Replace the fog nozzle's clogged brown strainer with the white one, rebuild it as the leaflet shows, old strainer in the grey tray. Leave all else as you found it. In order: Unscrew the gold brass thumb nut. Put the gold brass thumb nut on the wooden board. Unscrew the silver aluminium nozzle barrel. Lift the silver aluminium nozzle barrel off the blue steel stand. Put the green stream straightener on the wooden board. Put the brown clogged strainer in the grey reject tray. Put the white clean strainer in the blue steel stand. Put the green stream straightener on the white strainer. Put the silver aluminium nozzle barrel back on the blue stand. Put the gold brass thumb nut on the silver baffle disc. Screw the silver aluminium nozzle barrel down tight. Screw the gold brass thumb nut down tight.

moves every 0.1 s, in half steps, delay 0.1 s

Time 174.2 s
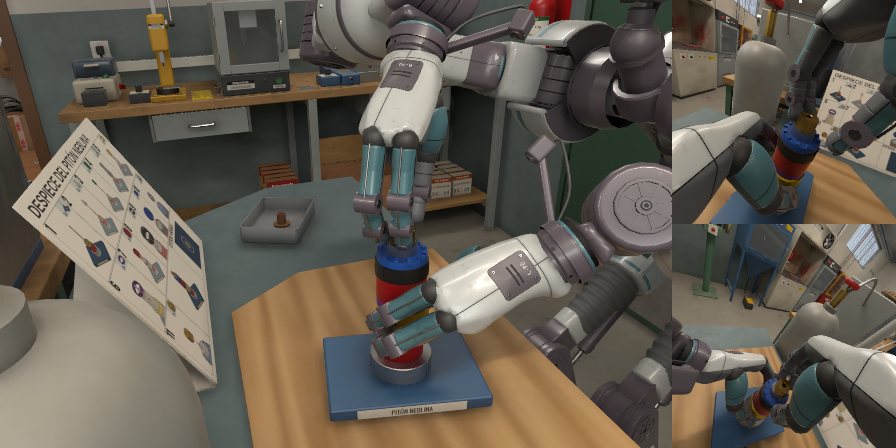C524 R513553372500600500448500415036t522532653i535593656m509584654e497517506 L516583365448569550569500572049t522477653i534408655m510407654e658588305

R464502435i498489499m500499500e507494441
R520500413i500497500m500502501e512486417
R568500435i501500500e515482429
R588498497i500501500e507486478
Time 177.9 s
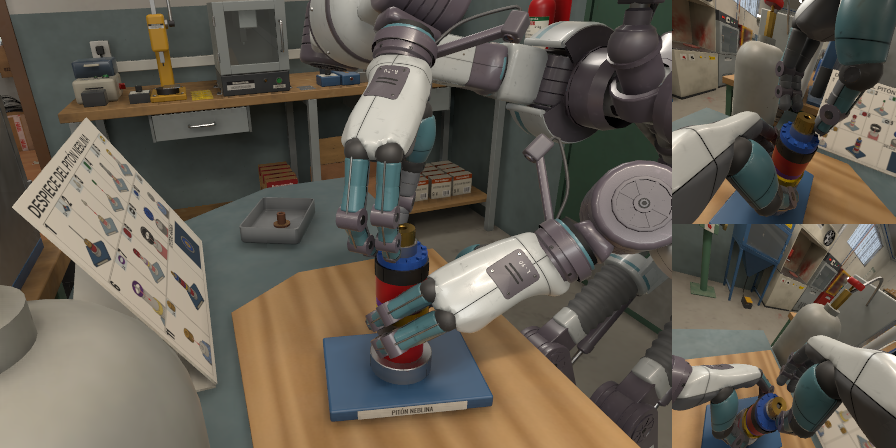C524 R515553361500600500448501415041t511523653i533584654m509584655e499515494 L516583365448569550569500572049t521477653i534409655m510407654e658587305

R510500550t504505500e494496548
R457498548t500501500
R432502547m499495498
R438502541502500499500m499490497
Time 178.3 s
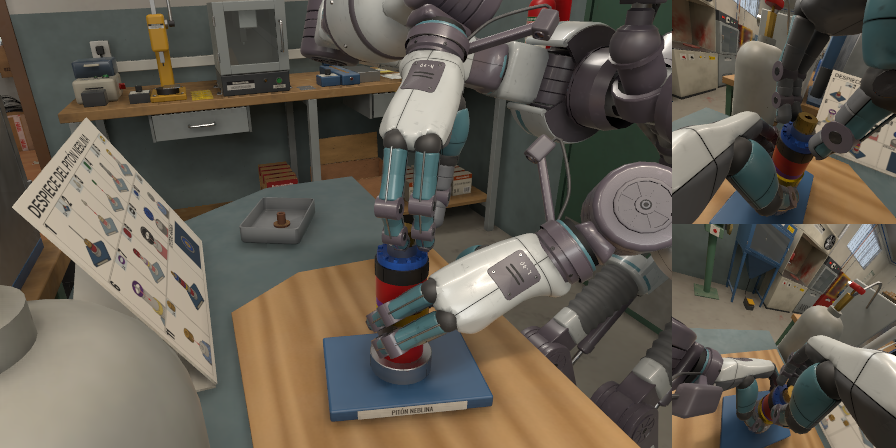C524 R519553367500600499448499414036t522532653i533584654m510593657e498514500 L516583365448569550569500572049t522477653i534408655m510407654e658588305

R470502505503492500500m500495498
R509502465502484499500i498490499m500499500e502502466
R525502459500488500500i500497499m500501500
R521500479i500497500
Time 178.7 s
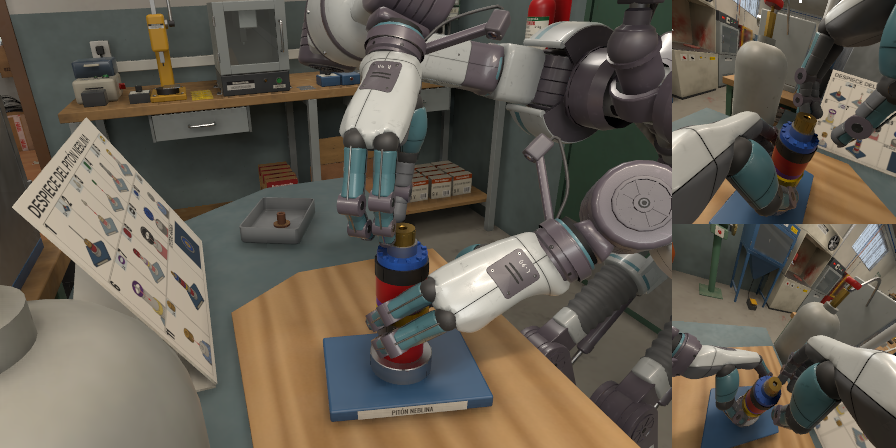C524 R513553368501600500453500412032t521532653i533586655m509583654e497517503 L516583365448569550569500572049t521477653i534409655m510407654e658587305

Ri500501500
R498500501500500500500
hold
hold
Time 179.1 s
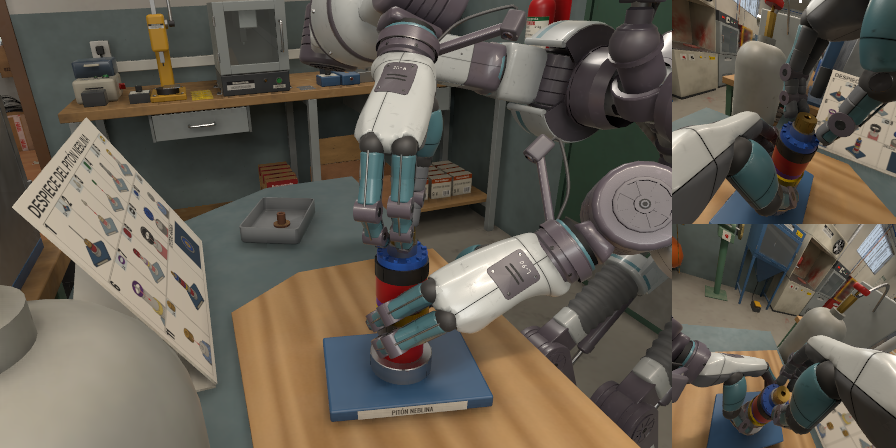C524 R515553366500600500455500411032t521532653i533584655m509584654e497517500 L516583365448569550569500572049t522477653i534409655m510407654e658587305

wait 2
Rt500504500i500497500m500497500
R500500500t500505500i500495500m500496500
Rt500505500
Rt500505500i500495500m500496500
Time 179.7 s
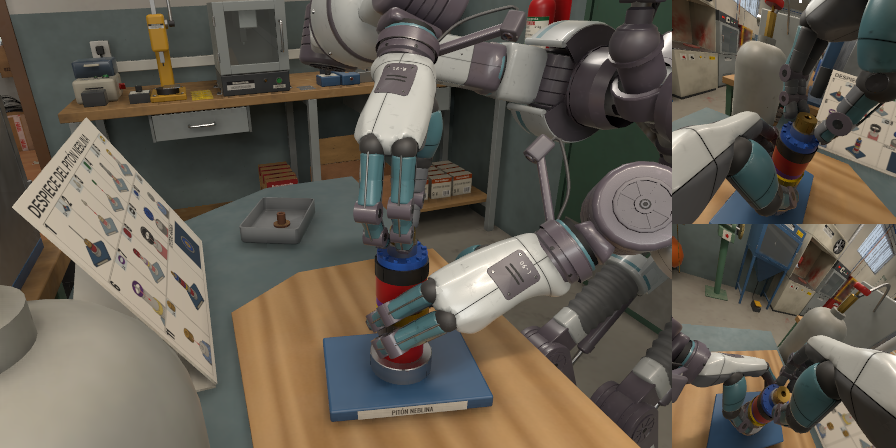C524 R515553366500600500455500411027t521534653i533582655m509582654e497517500 L516583365448569550569500572049t522477653i534409655m510407654e658588305

Rt500504500i500495500m500496500
Rt500504500i501500500m500496501
Rt500499500i500501500m500496501
Rm500495500
